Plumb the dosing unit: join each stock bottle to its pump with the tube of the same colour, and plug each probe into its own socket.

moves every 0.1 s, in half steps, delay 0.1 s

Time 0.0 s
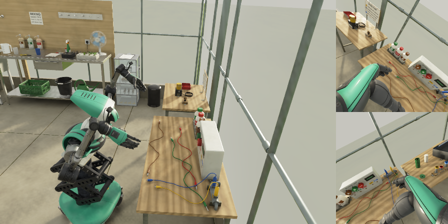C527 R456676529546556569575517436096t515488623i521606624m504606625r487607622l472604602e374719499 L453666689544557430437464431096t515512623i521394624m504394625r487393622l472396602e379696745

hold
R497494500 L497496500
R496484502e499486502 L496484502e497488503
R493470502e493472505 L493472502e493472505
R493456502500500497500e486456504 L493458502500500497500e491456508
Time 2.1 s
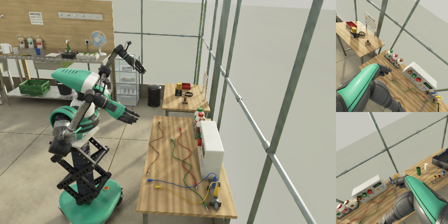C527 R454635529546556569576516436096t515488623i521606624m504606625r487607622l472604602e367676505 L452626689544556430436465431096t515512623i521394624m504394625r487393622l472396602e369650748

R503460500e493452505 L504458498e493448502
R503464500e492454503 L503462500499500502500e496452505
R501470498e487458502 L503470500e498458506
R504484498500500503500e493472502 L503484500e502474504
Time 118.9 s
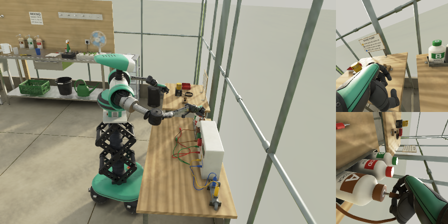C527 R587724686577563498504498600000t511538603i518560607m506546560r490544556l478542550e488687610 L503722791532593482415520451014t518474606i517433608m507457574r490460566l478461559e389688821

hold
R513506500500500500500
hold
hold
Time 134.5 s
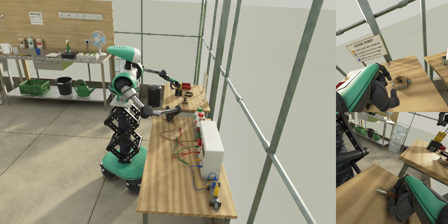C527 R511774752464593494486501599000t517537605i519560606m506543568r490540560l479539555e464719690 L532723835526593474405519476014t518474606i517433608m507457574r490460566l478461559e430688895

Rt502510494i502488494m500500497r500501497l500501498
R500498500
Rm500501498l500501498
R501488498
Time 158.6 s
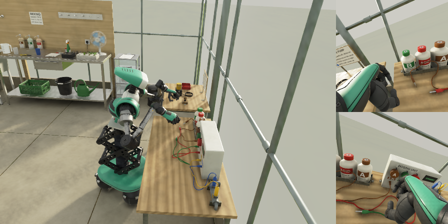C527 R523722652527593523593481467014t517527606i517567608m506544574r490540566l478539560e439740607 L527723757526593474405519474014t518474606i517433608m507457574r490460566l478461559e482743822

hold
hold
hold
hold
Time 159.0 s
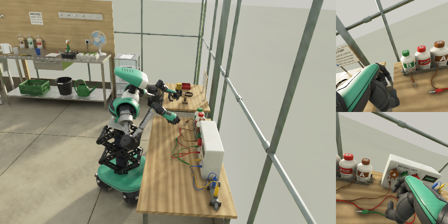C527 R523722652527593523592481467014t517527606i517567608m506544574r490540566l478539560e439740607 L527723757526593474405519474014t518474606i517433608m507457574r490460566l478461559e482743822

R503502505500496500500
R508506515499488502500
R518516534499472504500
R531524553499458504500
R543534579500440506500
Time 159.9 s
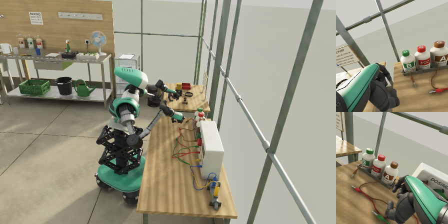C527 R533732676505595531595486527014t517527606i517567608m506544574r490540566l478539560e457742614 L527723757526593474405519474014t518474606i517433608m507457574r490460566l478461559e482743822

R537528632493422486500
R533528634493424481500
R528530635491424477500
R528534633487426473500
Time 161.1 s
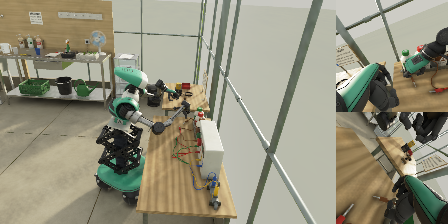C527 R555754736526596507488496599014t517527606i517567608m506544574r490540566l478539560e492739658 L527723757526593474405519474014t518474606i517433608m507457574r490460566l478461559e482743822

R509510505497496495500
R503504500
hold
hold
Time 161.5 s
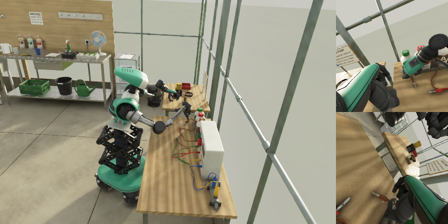C527 R558757738531595505483500599014t517527606i517567608m506544574r490540566l478539560e493738660 L527723757526593474405519474014t518474606i517433608m507457574r490460566l478461559e482743822

hold
R502506501
R504514501500500503500
R507528504
R510538504499500504500
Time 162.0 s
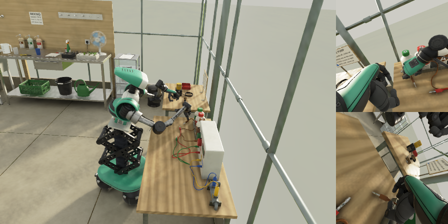C527 R558759738530595505483500599014t517527606i517567608m506544574r490540566l478539560e492738660 L527723757526593474405519474014t518474606i517433608m507457574r490460566l478461559e482743822

R510540504
R511534502500500503500
R507524501
R503514500
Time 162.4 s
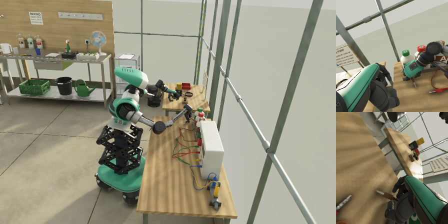C527 R561767738527596505483500599014t517527606i517567608m506544574r490540566l478539560e492740663 L527723757526593474405519474014t518474606i517433608m507457574r490460566l478461559e482743822

hold
R500500500
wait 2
Rt500505500i500495500
hold
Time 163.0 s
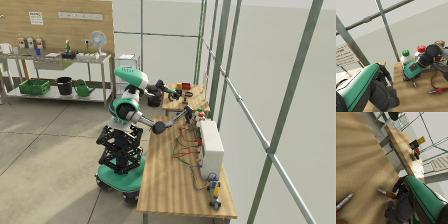C527 R561768738528596505483500599014t517527606i517567608m506544574r490540566l478539560e492740663 L527723757526593474405519474014t518474606i517433608m507457574r490460566l478461559e482743822

Ri501495500
Ri501495500
Ri501495500
Rt500502500i500495500
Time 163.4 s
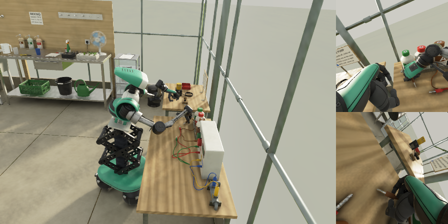C527 R561768738528596505483500599006t517532606i518561608m506544574r490540566l478539560e492740663 L527723757526593474405519474014t518474606i517433608m507457574r490460566l478461559e482743822

Rt501499500i500499500
Rt502512494i502489493m500500498r500500499l501500499
Rt503523485i505479483m500500497r500500497l501500497
Rt505530478i507474476m500500497
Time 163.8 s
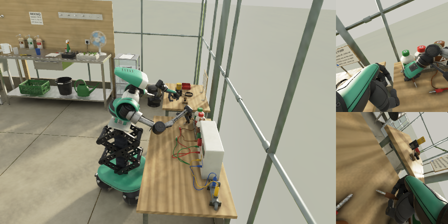C527 R561768738528596505483500599003t518533606i518557607m507544573r490540565l479539559e492740663 L527723757526593474405519474014t518474606i517433608m507457574r490460566l478461559e482743822

Rt504528480i506474478m500500497r500500497
Rt504529481i506473479m500500497r500500497l501500498
Rt504527482i507472479m500500497l501500498
Ri507472478m500500497r500500497l500500498
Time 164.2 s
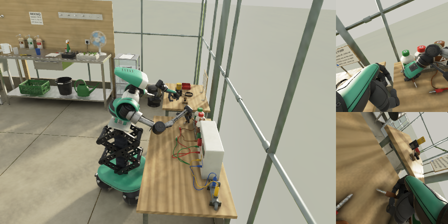C527 R561768738528596505483500599000t517536604i519558607m507544569r490540562l479539556e492740663 L527723757526593474405519474014t518474606i517433608m507457574r490460566l478461559e482743822

Rt505527481i507471477m500500497r500500497l500500498
hold
Ri507471476m500500497r500501497l500501498
hold
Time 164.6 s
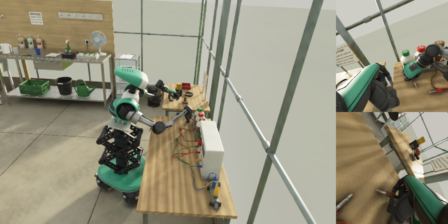C527 R561768738528596505483500599000t517537604i518559607m507544565r490540558l479540553e492740663 L527723757526593474405519474014t518474606i517433608m507457574r490460566l478461559e482743822

hold
R500494500m500501498r500501499l500501499
R497488500
R494472498500500497500
R489458491501502496500r499501499l500501499
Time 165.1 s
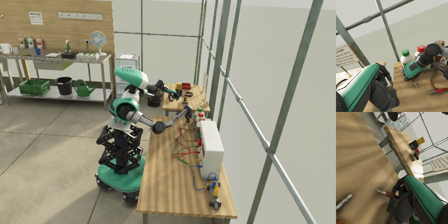C527 R561767738528596505483500599000t517537604i519559607m507545563r490541557l478541552e492740663 L527723757526593474405519474014t518474606i517433608m507457574r490460566l478461559e482743822

R486436477502504489500
R482418463503504481500
R485404444504506471500
R492398430504510464500
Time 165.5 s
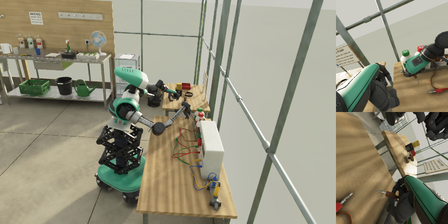C527 R558753733537593505486500599000t517537604i519559607m507545562r490542556l478542551e491739657 L527723757526593474405519474014t518474606i517433608m507457574r490460566l478461559e482743822

R502398418506512460500
R513400411505510457500
R527406407505510454500
R538412406506512453500
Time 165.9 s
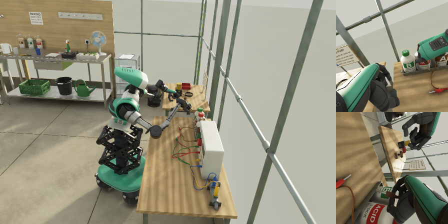C527 R562730714566575505494499600000t517537604i519559607m507545562r490542556l478542551e486737639 L527723757526593474405519474014t518474606i517433608m507457574r490460566l478461559e482743822

R550420406506512453500
R561428408505512454500
R569440414505512457500e479496469
R571454424506510460500t505528479i507470476r500501500
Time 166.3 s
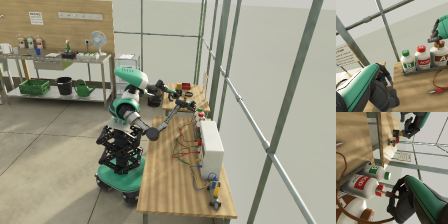C527 R574714696586551502501495600000t517537604i519559607m507545562r490542556l478542551e481736631 L527723757526593474405519474014t518474606i517433608m507457574r490460566l478461559e482743822

R564472439503508469500
R552488455503506479500
R535500475502504489500
R522508490501502493500
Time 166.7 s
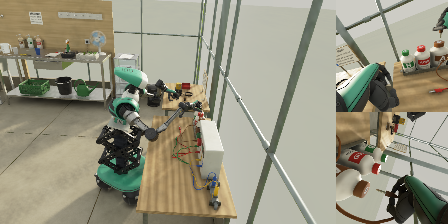C527 R585710687593537499504493600000t517537604i519559607m507545562r490543556l478542551e480737630 L527723757526593474405519474014t518474606i517433608m507457574r490460566l478461559e482743822

R510508498
hold
R500500500
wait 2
R499502502
R499506502
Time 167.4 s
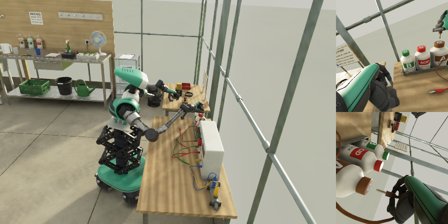C527 R587711686594535499504492600000t517537604i519559607m507545562r490543556l478542551e480738631 L527723757526593474405519474014t518474606i517433608m507457574r490460566l478461559e482743822

R500510500
R500512500
R502512501
R500510503
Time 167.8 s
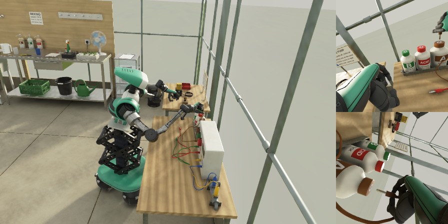C527 R587713686594535499504492600000t517537604i519559607m507545562r490543556l478542551e479739631 L527723757526593474405519474014t518474606i517433608m507457574r490460566l478461559e482743822

R502510501
R500510500
R500512500
R499510502
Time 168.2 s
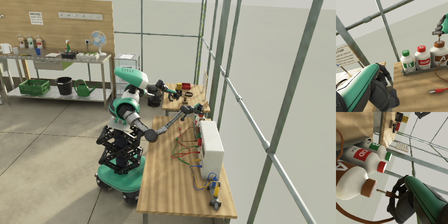C527 R587716686594535499504492600000t517537604i519559607m507545562r490543556l478542551e478740631 L527723757526593474405519474014t518474606i517433608m507457574r490460566l478461559e482743822

R500512500
R500510500
R498512499
R500510500
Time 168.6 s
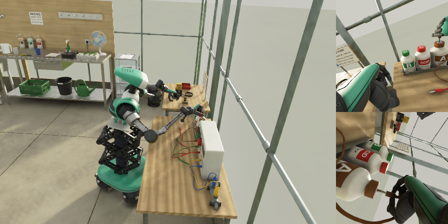C527 R587718686594535499504493600000t517537604i519559607m507545562r490543556l478542551e478741631 L527723757526593474405519474014t518474606i517433608m507457574r490460566l478461559e482743822

R501510498
R500510500
R500512500
R500514500
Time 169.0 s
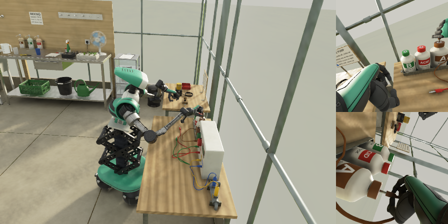C527 R587720686594535499504492600000t517537604i518559607m507545562r490543556l478542551e477742630 L526723757526593474405519474014t518474606i517433608m507457574r490460566l478461559e482743822

R501498498
hold
hold
hold
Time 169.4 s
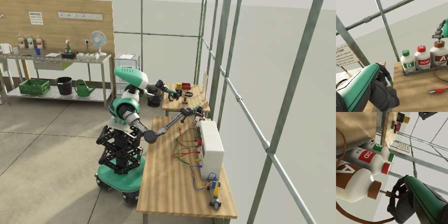C527 R587720686594535499504492600000t517538604i518559607m507545562r490543556l478542551e477741630 L527723757526593474405519474014t518474606i517433608m507457574r490460566l478461559e482743822

hold
hold
R502502501500498513500
R504504501501498527500
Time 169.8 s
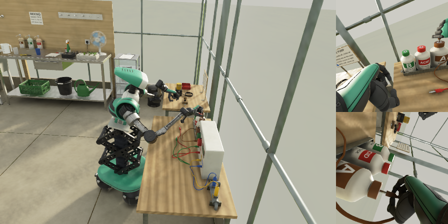C527 R587720686594535499504492600000t517538604i518559607m507545562r490543556l478542551e477741630 L527723757526593474405519474014t518474606i517433608m507457574r490460566l478461559e482743822

R506506500502498534500
R506510500502498534500
R503516500500496534500
R503520500500496534500
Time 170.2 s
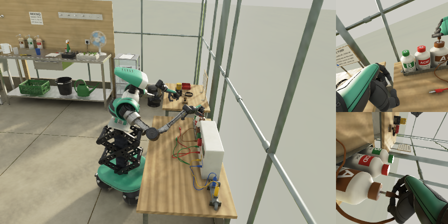C527 R588721686585553501505492600000t516538604i518559607m507545562r490543556l478542551e482736633 L526723757526593474405519474014t518474606i517433608m507457574r490460566l478461559e482743822

R503522500500498524500
R503526500
R501530498
R503532497
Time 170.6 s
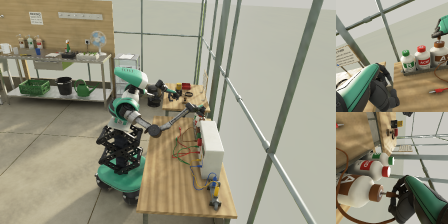C527 R588722686576565502504491600000t514538603i518560607m507545562r490543556l478542551e485732635 L526723757526593474405519474014t518474606i517433608m507457574r490460566l478461559e482743822

R505532497
R505532497
R507536498
R507540498
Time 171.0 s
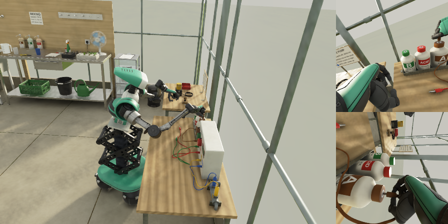C527 R587724686577564503504491600000t514538603i518560607m507545562r490543556l478542551e485733635 L526723757526593474405519474014t518474606i517433608m507457574r490460566l478461559e482743822

R507544498
R508548497
R508544497
R508540497
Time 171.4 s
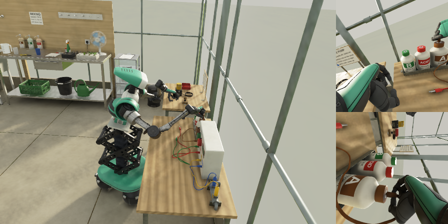C527 R587726686576564503504491600000t514538603i518560607m507546561r490543556l478542551e484735635 L526723757526593474405519474014t518474606i517433608m507457574r490460566l478461559e482743822

hold
hold
hold
R510526498
R508514499
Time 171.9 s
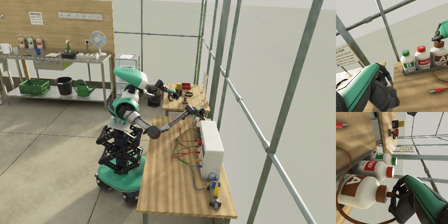C527 R587727686577564503504491600000t514538603i518560607m507546561r490543556l478542551e484735635 L526723757526593474405519474014t518474606i517433608m507457574r490460566l478461559e482743822

R510504501
R509496502
R507494501
hold
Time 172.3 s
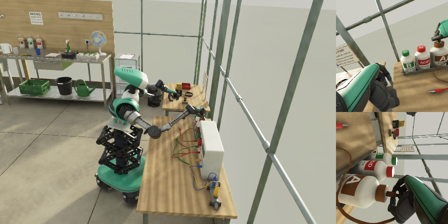C527 R588726686575566502504492600000t516539603i518559607m507545561r490543556l478542551e485734635 L526723756526593474405519474014t518474606i517433608m507457574r490460566l478461559e482743822

hold
R499496504
Rt506524482i507473475
hold
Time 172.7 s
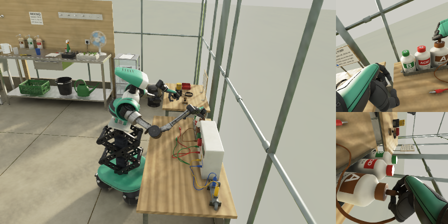C527 R589726686576565502504492600000t517543602i519553607m507545561r490543556l478542551e485733636 L527723757526593474405519474014t518474606i517433608m507457574r490460566l478461559e482743822

R497496500500500500500t506525480i507472474
Rt507526478i508471472
hold
hold
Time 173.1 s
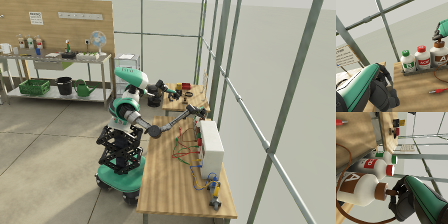C527 R589726685576565502504492600000t516544604i519553608m507545561r490543556l478542551e485733636 L527723757526593474405519474014t518474606i517433608m507457574r490460566l478461559e482743822

R499498502500500500500
hold
R497498500
Rt507525476
R499498502500500500500
hold
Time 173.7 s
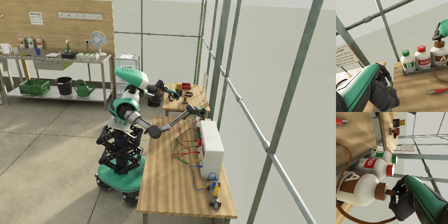C527 R589726685577564501504493600000t516545604i519553608m507545561r490543556l478542551e485734635 L527723757526593474405519474014t518474606i517433608m507457574r490460566l478461559e482743822

hold
R498498499t508526476
hold
Rt507523479i507473474r500500501
Rt505511491i504485488m500497504r500498503l500499501
Rt503492500i500505498m499500508r500499505l501499504
Rt502482502i498515500m499499509r500498509l501498505
Rt501483502m499500510r500499509
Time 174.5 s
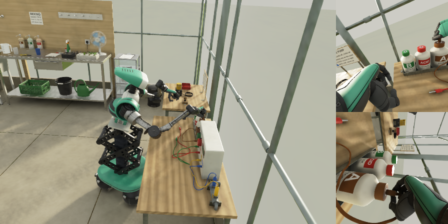C527 R589726686577563501504493600000t516544605i519553608m507543562r490541558l478541552e485734635 L527723757526593474405519474014t518474606i517433608m507457574r490460566l478461559e482743822

Rt500486502i499511499m500500509r500499507
Rt500495500m500501511r500500505l500500502
Rt500499500i500501500m500503511
Ri500498500m500504511l500500502
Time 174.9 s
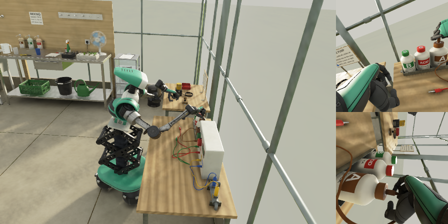C527 R588725685577563502504492600014t517526606i517569607m506541571r490540567l478540557e484734635 L526723756526593474405519474014t518474606i517433608m507457574r490460566l478461559e482743822

hold
Rl500500501
Ri500499500m499505508
Rr500500499
Rl501499501
Ri500499500m500505507
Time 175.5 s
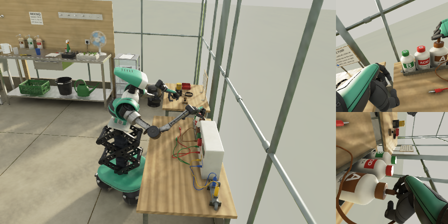C527 R588725684578563502504492600013t517527606i517568608m506542574r490540568l478540559e484734635 L526723756526593474405519474014t518474606i517433608m507457574r490460566l478461559e482743822

Rr500500499
R506504511m500506507r500500498
R498498511499500504500
R487490512499500507500i500499500
R471476512
R455468509i500498499
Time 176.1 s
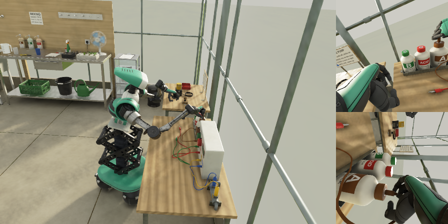C527 R586724685577564503504492600014t517527606i517568608m507544576r490540566l479539559e484734634 L526723756526593474405519474014t518474606i517433608m507457574r490460566l478461559e482743822

R441464504i500500499m499502502
R440470499m500498497
R453480499i500501500m500497496
R473492501m500497496
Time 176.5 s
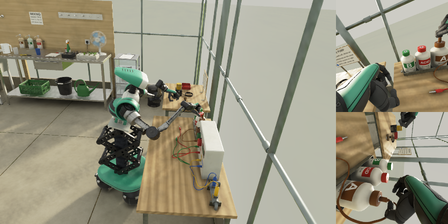C527 R576718686576565502504492600016t517527606i517567607m506548580r490540566l479539559e481733630 L527723757526593474405519474014t518474606i517433608m507457574r490460566l478461559e482743822

hold
Rm500499498
hold
hold
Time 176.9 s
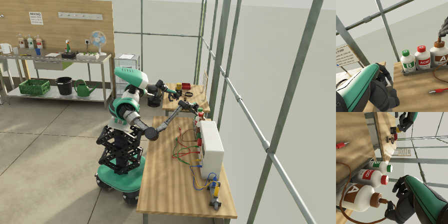C527 R573717686576565502504492600014t517527606i517567607m506545576r490540566l479539559e480733628 L527723757526593474405519474014t518474606i517433608m507457574r490460566l478461559e482743822

R499498502m500499499
R497488500e499492502 L497490500e499490502
R497470500500500497500e496478507 L497472500e491478498
R496448499e492458512 L497452500500500497500e485466490
R494438500e491446516 L496440499e483462480
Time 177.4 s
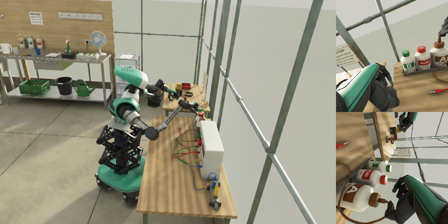C527 R573714686576565502504492600014t517527606i517567607m506544575r490540566l479539559e480732629 L527721757526593474405519474014t518474606i517433608m507457574r490460566l478461559e482741822

R496440502e493442515 L496442499e485464474
R502450501e493446515 L500450500e486466477
R503464500e491454513 L504460501e482472482
R504474498e488462514 L504470501e476476482
